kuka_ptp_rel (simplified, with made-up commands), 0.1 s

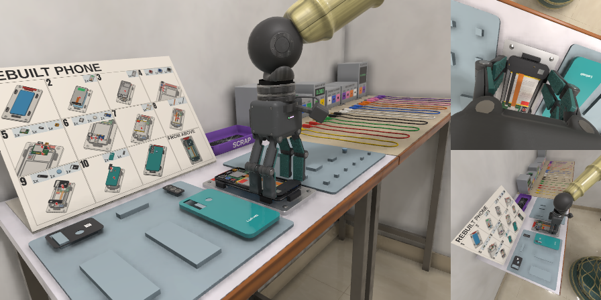R joints 145 26 36 111 -46 -60 50, 672 -122 915, 0 0 -100, 3 100 0, 79. Torso joints 443. Camera 370 319 1140, 67 -69 -29, -73 -68 -7

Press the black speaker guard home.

GRIP(88.3)
